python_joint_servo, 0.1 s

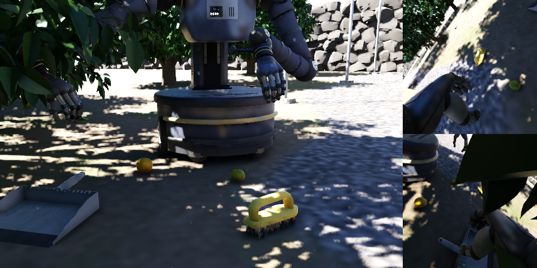R joints 27 57 -16 47 96 -91 -93, 436 -548 243, -13 6 -99, 43 90 0, 50, tips 15 14 124, 21 79 125, 4 79 126, -12 80 122, -28 82 109. L joints 14 22 -51 128 -6 -96 40, 400 80 272, 3 14 -99, -98 18 0, 52, tips 15 -14 124, 21 -80 125, 4 -81 126, -12 -81 122, -28 -83 109. Torso joints 146. Camera 1510 -369 409, -96 19 -21, 20 98 -1
right.servo_j([0.473, 1.003, -0.274, 0.816, 1.668, -1.589, -1.619])
right.gripper.move(0.050)
right.move_thumb(0.015, 0.014, 0.124)
right.move_index(0.021, 0.079, 0.125)
right.move_middle(0.004, 0.079, 0.126)
right.move_ring(-0.012, 0.080, 0.122)
right.move_little(-0.028, 0.082, 0.109)
left.servo_j([0.239, 0.390, -0.885, 2.227, -0.100, -1.673, 0.704])
left.gripper.move(0.052)
left.move_thumb(0.015, -0.014, 0.124)
left.move_index(0.021, -0.080, 0.125)
left.move_middle(0.004, -0.081, 0.126)
left.move_ring(-0.012, -0.081, 0.122)
left.move_little(-0.028, -0.083, 0.109)
torso.move(0.146)

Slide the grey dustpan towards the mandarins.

right.servo_j([0.469, 1.006, -0.270, 0.823, 1.668, -1.587, -1.613])
right.move_little(-0.027, 0.081, 0.109)
left.servo_j([0.241, 0.388, -0.885, 2.228, -0.100, -1.677, 0.704])
left.move_index(0.021, -0.081, 0.125)
left.move_middle(0.004, -0.080, 0.126)
torso.move(0.143)
